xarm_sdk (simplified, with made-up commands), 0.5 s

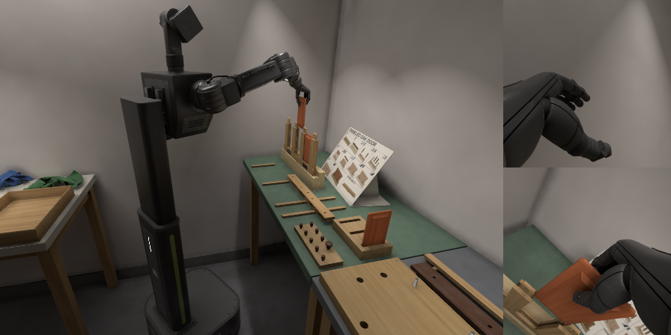R 704 -138 396, 1 1 -100, 92 -40 1, 8, tips 12 26 104, 17 47 106, 3 47 105, -10 44 102, -24 43 91. L 500 220 415, 95 -29 -12, -29 -66 -69, 62, tips 13 -2 104, 18 -77 105, 3 -77 106, -11 -78 102, -23 -78 91. Base. Camera -491 -989 640, 64 66 -39, 72 -69 0
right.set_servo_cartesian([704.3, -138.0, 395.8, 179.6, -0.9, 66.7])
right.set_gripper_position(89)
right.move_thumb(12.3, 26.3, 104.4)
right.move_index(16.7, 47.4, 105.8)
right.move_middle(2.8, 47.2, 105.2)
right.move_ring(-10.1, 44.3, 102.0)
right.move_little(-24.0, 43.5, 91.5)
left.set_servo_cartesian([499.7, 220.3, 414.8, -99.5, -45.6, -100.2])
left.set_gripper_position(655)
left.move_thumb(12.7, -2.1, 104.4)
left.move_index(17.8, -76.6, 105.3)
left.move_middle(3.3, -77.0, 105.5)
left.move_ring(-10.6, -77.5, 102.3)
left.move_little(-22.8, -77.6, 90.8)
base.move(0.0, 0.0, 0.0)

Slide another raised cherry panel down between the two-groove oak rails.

right.set_servo_cartesian([703.5, -139.3, 386.2, 179.6, -0.9, 66.7])
right.set_gripper_position(0)
right.move_thumb(11.1, 43.2, 98.4)
right.move_index(16.6, 36.7, 101.8)
right.move_middle(2.8, 46.1, 104.9)
right.move_ring(-9.5, 39.8, 100.0)
right.move_little(-23.2, 42.7, 91.9)
left.set_servo_cartesian([499.4, 220.6, 414.8, -99.5, -45.6, -100.2])
left.move_thumb(12.7, -2.3, 104.4)
left.move_index(17.9, -77.3, 105.3)
left.move_middle(3.4, -77.4, 105.5)
left.move_ring(-10.6, -77.8, 102.2)
left.move_little(-23.0, -78.7, 90.8)
base.move(0.0, -0.1, 0.0)
